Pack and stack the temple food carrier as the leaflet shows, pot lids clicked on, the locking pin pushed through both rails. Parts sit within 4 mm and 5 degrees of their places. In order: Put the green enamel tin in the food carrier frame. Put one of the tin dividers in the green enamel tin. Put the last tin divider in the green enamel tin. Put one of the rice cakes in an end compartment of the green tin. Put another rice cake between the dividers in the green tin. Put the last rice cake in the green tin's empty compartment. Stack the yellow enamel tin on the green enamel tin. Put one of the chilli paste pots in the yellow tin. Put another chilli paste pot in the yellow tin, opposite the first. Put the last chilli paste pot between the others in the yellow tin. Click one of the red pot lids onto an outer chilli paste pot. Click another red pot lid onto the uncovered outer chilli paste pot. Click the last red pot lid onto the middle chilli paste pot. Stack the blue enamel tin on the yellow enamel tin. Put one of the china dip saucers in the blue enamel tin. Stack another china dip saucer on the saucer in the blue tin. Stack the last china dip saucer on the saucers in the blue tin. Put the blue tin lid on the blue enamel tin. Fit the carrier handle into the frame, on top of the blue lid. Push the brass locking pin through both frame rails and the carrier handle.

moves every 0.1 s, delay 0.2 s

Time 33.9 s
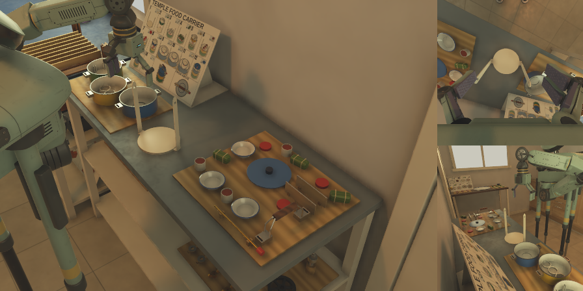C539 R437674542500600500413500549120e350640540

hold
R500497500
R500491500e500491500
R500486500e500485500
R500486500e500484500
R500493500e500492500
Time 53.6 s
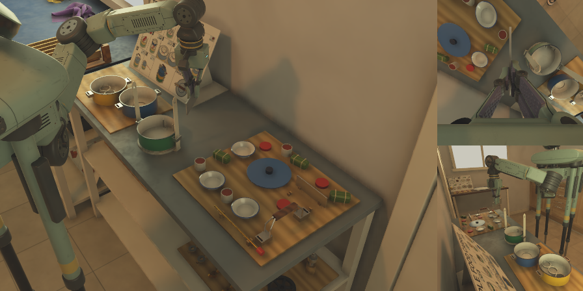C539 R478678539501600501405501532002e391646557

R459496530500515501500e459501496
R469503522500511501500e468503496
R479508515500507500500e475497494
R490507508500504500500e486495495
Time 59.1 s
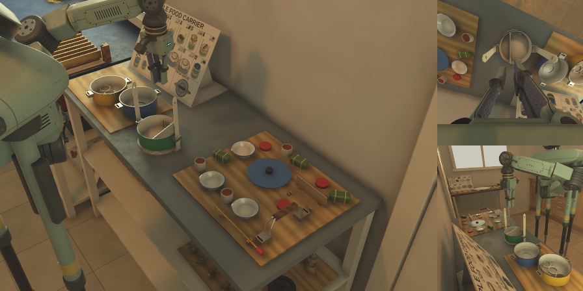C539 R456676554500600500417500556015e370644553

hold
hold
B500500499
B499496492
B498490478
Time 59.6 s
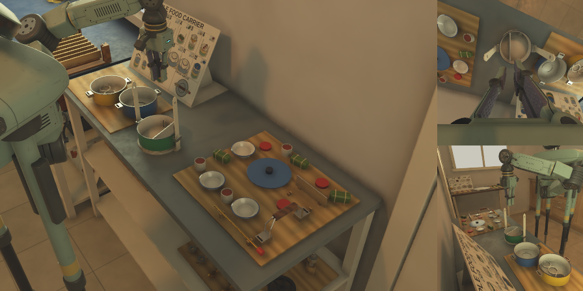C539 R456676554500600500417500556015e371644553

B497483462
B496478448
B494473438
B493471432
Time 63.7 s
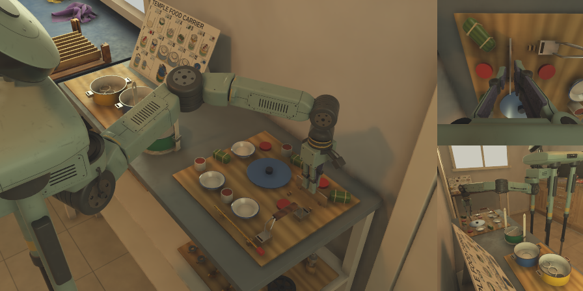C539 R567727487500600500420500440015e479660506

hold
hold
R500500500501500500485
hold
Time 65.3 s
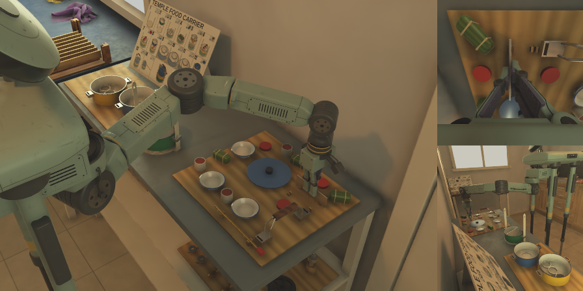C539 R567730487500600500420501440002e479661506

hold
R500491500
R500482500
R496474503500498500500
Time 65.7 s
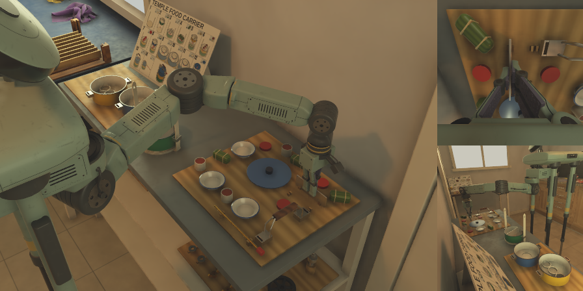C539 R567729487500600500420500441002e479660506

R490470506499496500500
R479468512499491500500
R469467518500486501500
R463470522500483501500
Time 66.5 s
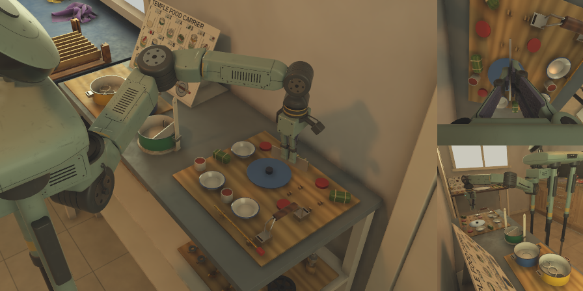C539 R546705499501600500443500418002e457647515

R457481525499481501500e459499512
R457482526499480501500e457495508
R456482526500480501500
R456482526500480501500
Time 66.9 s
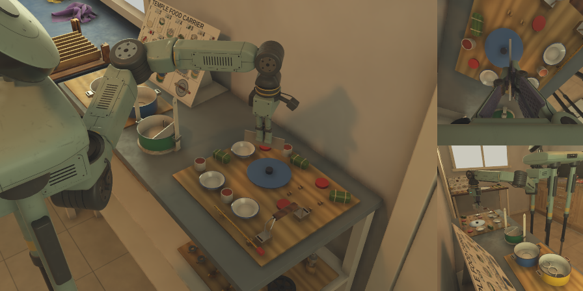C539 R528697510501600500468500405002e438645519

R456482526500480501500
R456482527500480501500
R456482526500480500500
R456482526499480500500
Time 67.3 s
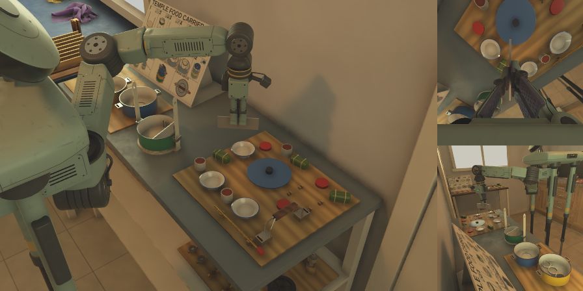C539 R510689520500600500496500400002e420641519

R457482525499480501500
R456482527500480501500e467504495
R457483526500481501500e469508496
R457484526500480501500e470501492
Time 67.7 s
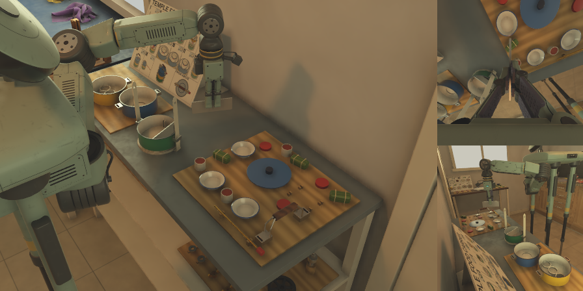C539 R491681531501600500525500403002e404639515

R456483526500480501500e471497489
R456485526500480501500e473501490
R456487527500480500500e476507493
R455489527500479500500e477506492
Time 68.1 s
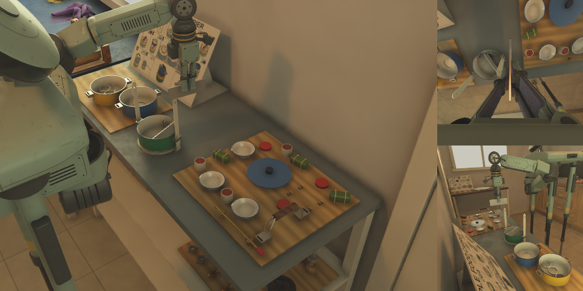C539 R473674542501600500552499415002e391640511

R455493526500480501500
R456500526500480501500
R461508524500482501500
R473516517500487500500e484502491
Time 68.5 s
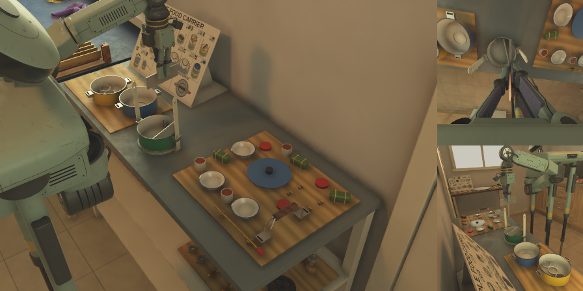C539 R454672553501600500575499434002e382641507

R486519508501494500500e489502494
R495512502501498501500
R499505501
hold
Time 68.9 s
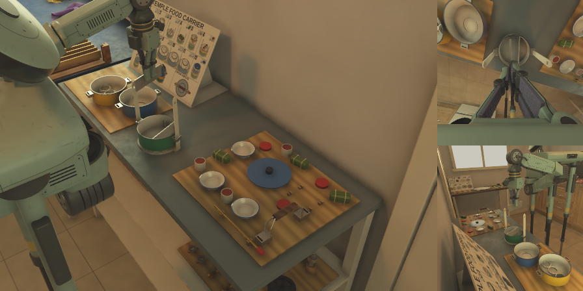C539 R446678557500600500583500444002e377643505

hold
R499511500
R499525499
R499538500
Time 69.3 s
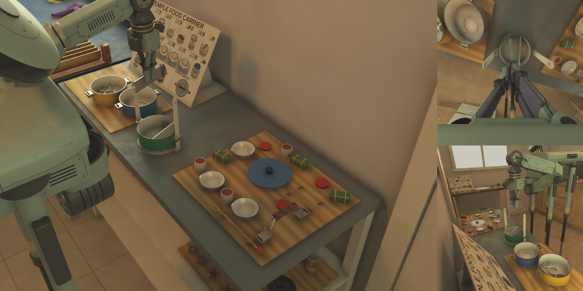C539 R446679558500600500583500444002e377643505

R500544500
R500546500
R499549500
R499548500
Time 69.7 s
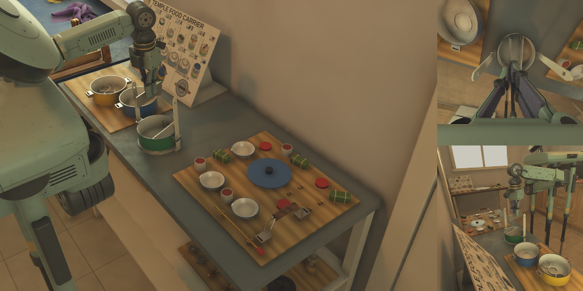C539 R446697557500600500583500444002e373652506

R500546500
R500537499
R500527499
R500514500501500499500
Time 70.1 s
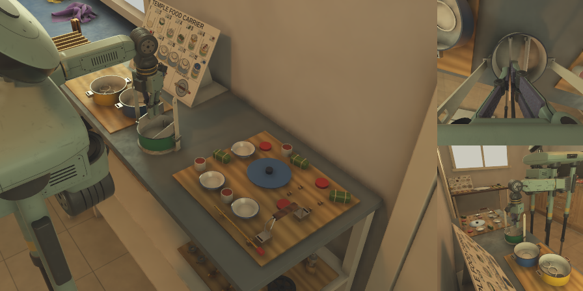C539 R445716557500600500583500444002e371660507

hold
hold
hold
hold
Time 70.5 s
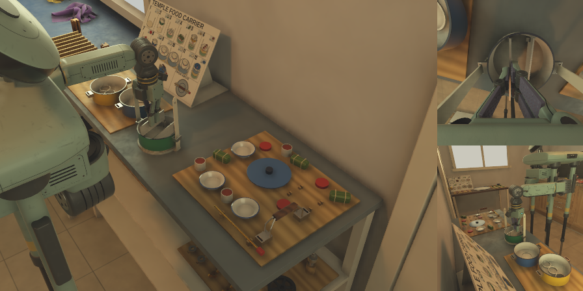C539 R446720557501600501583500444002e370662507

R500501500499499500500
R500503500
R501505500
R501507500500500501500
R500510500
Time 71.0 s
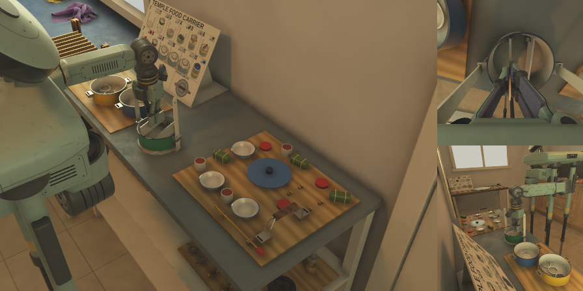C539 R446721557501600500583499444002e370663507

R500513500
R500515500
R500514500
R500508500
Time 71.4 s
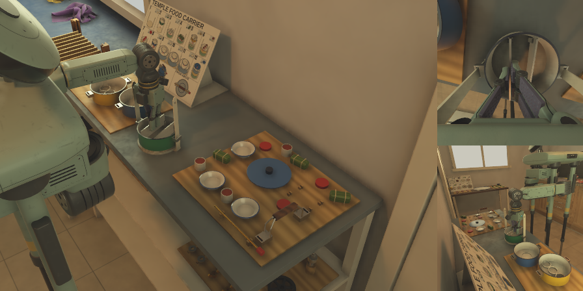C539 R446726557500600500583500444002e370665508

hold
hold
R500500500500500500510
R500500500500500500509
hold
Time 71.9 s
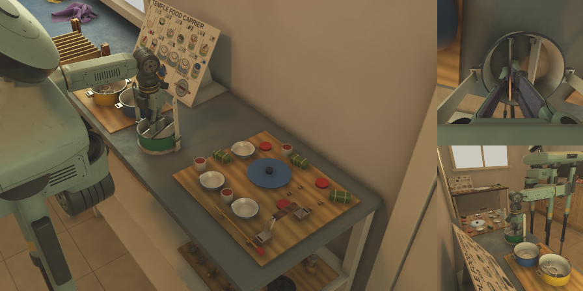C539 R446728557500600500583500444002e370666508

hold
hold
hold
R500490500
R500479500
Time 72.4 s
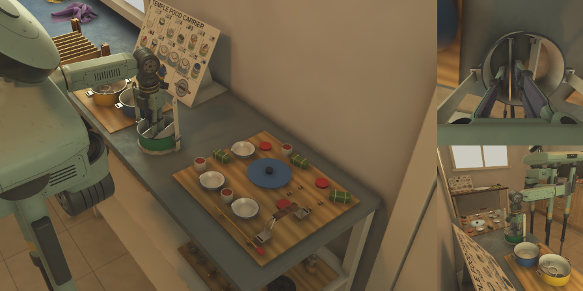C539 R446728557500600500583500444015e370666508

R500470500
R500465500
R500457500500501500500
R501449499500502500503
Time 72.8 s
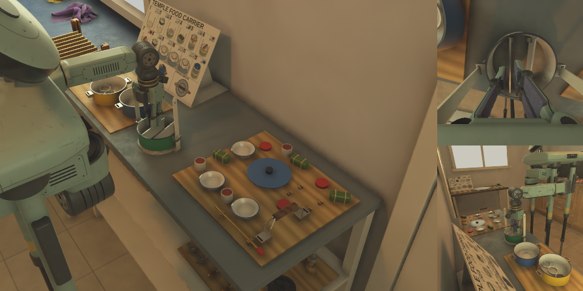C539 R446719557500600500583500444015e371660507

R504444497500506500500
R508445495500512500507
R515449492500522500500
R520456489500531500506
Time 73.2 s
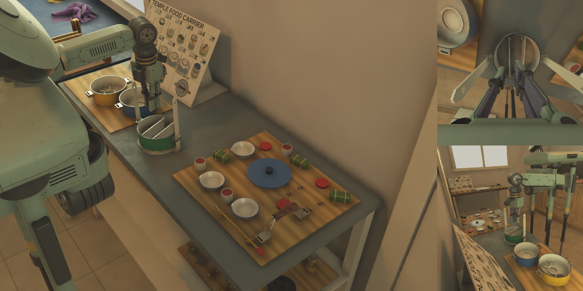C539 R447697557500600500580500439019e374650506

R523467487500537500500
R525477485500539500507
R525487485499539500500
R526493485499540500508
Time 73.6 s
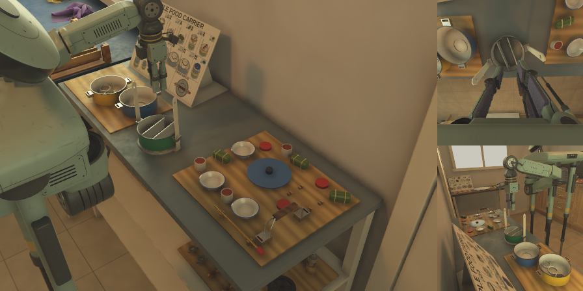C539 R455680552501600500545500411028e381646509

R526497485500540500500e516496507
R525501486500539500508e515494505
R525503485500540500500
R525506485500540500507
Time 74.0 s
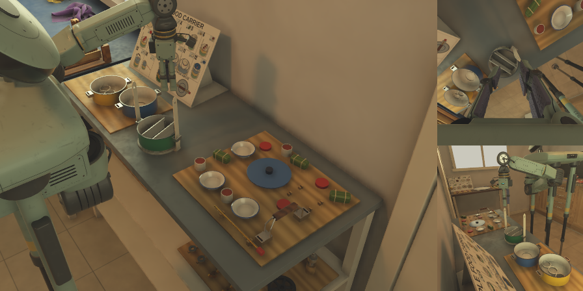C539 R466678546500600500489500401039e388645512

R525507486500539500500e516501507
R525509485500539500508e515498505
R525511485500539500500e516503507
R525513485500539499508
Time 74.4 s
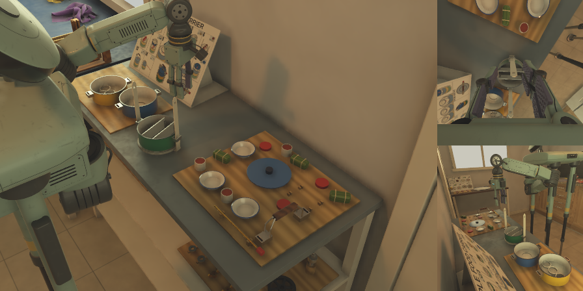C539 R477680540500600500436499423050e395646516

R525516485500539499500e516506507
R525519485500539500507e517502505
R525524485500539500500e518508507
R525531486500539500507
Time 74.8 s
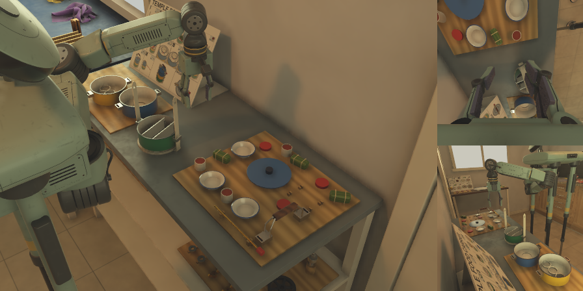C539 R487686533500600500405500470061e402649519

R524540486500537500500
R521546487500533499503
R515550491500524499500
R510550494500516500500
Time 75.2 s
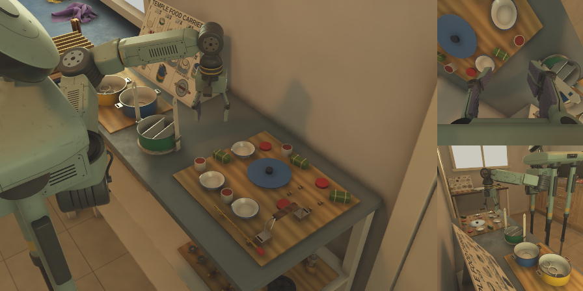C539 R498701527499600500403499525071e410658523

R505541497500509500500
R502529498500504499500
R500516499
R500505500
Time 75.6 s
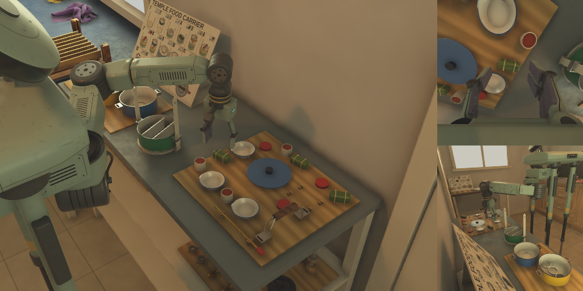C539 R501720525499600500411499545071e411668525

hold
hold
R500508500500499500500
R500515501500498500500
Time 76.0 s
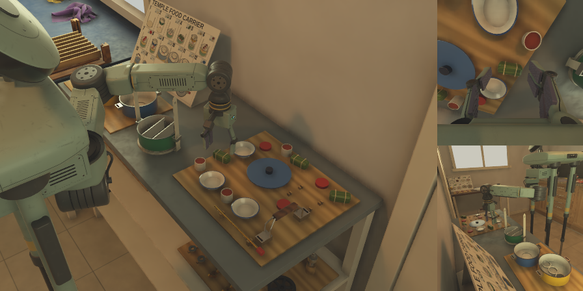C539 R501722525500600500411500545071e411669525

R500519501
R500518500500499500500
R500516500
R500512500
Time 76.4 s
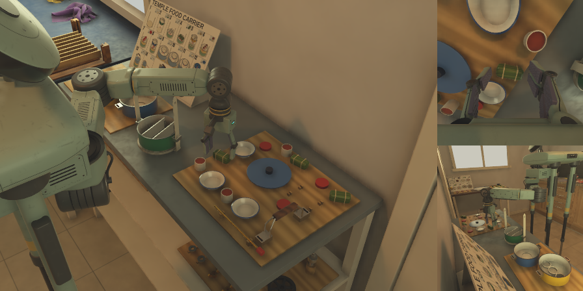C539 R501729525500600500410500544071e411672526

R500506500
R500502500
hold
R500500500500500500483
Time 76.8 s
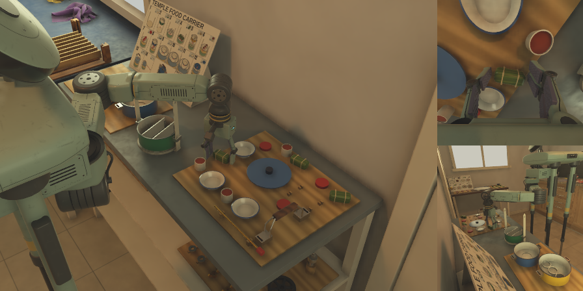C539 R501733525500600500410500543071e411674526

hold
hold
hold
hold
hold
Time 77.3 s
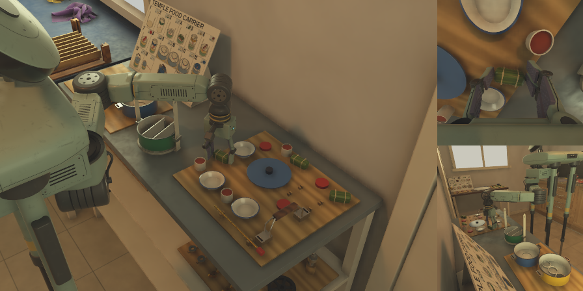C539 R501733525500600500410500543061e411674526

hold
hold
hold
hold
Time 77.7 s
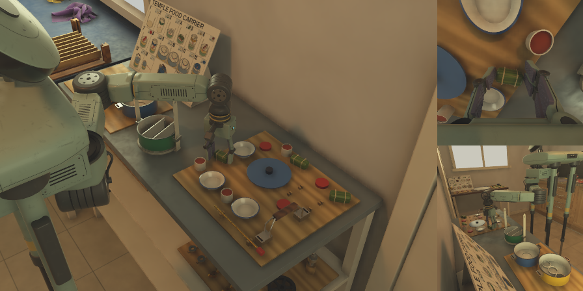C539 R501732525500600500410500543056e411674526

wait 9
R500491500
R500482500
R500474500
R500469500
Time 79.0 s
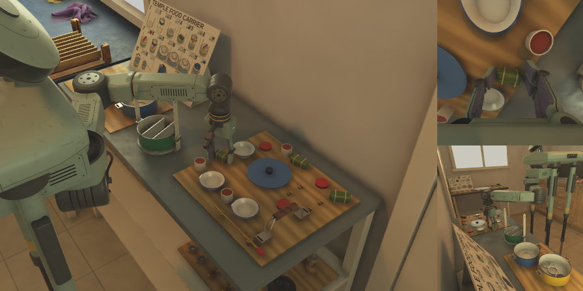C539 R502730525500600500410500543055e411672526

R498461501500498500500
R496454503500496500500
R491449505500493500500
R487447508500490501500e491465491
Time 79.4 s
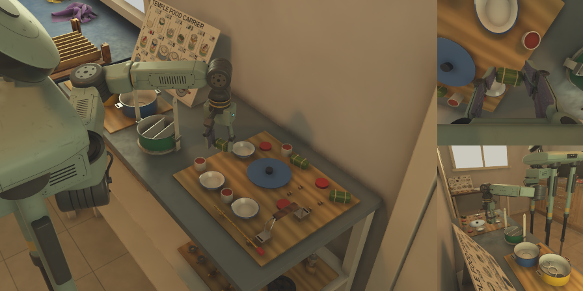C539 R501716526500600500409500542055e411664525

R480449512500484501500e486459487
R475453515500479500500e480464485
R468460519500474500500e475473485
R463466523499470500500
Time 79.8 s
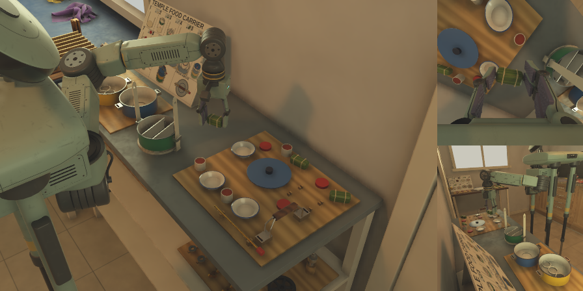C539 R494694529500600500403500524055e405649520

R459475525499467500500
R457481526500464500500e471492486
R454486527500462501500e471495486
R453490528500461501500
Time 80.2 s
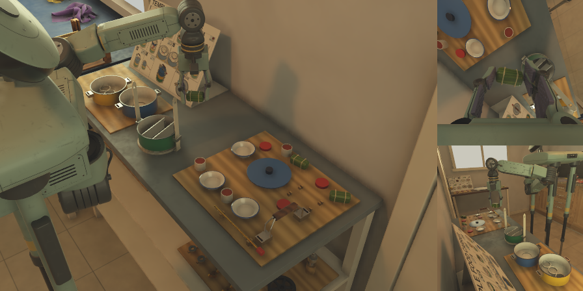C539 R478681539501600500402500479055e393642513

R454493528500462501500e475499487
R455496527500463501500e477501488
R457500526500466500500
R464504522500471500500
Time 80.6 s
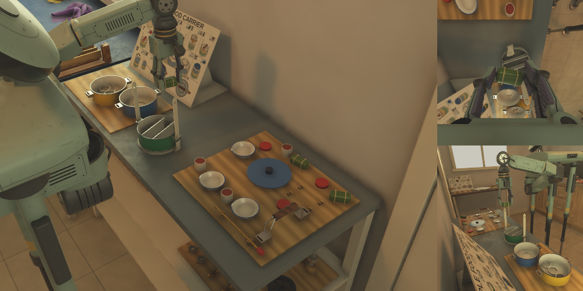C539 R459677550500600499428500430055e382642508

R476509515500480501500
R486512508501488501500
R494509503
R498503501
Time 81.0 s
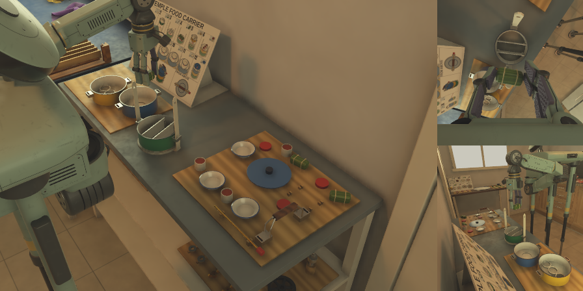C539 R445679558500600499459499409055e376642504

R500500500500500500500
hold
R500501500
R500511500
R500523499
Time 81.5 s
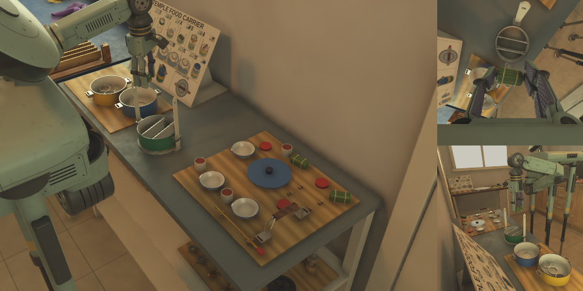C539 R444681559500600500461500408055e376643504

R500535499
R500542499
R500546499
R500547500
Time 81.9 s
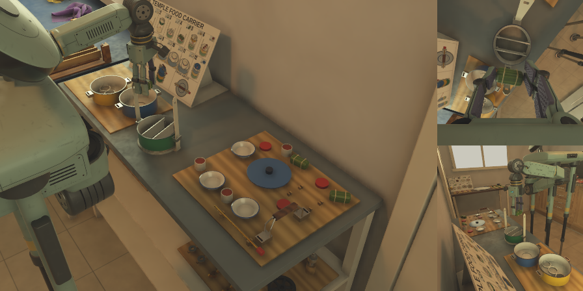C539 R444692558500600500461500408055e373649505

R500545500
R500543500
R500535500
R500526500
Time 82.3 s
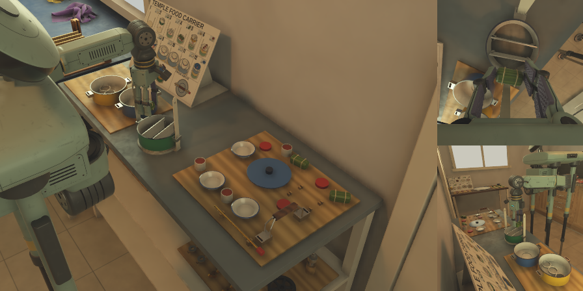C539 R444712558500600500461500408055e370658506

R500514500
hold
hold
hold
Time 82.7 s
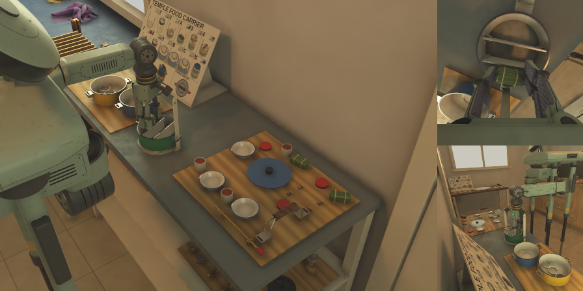C539 R444721558500600500461500408055e370662507

R499502500501500501500
R499505500
R499508500
R500509500
R500512500
